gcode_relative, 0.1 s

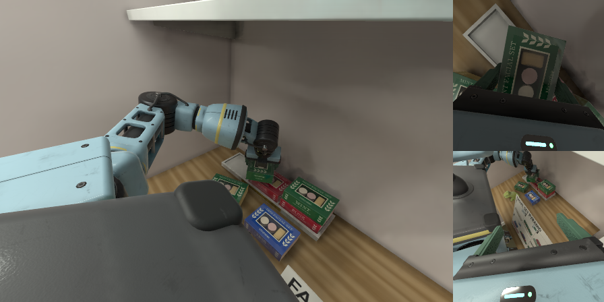R 247 -234 490, 22 79 -58, 96 -26 1, 110. L 518 457 101, 30 31 -90, 71 -71 -1, 96. Base. Head 59 37. Camera 133 75 558, 41 69 -60, 86 -51 0

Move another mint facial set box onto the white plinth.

T2 G91 G1 X-1.7 Y4.7 Z0.2 A-0.4 B0.3 C-6.5 S83.5
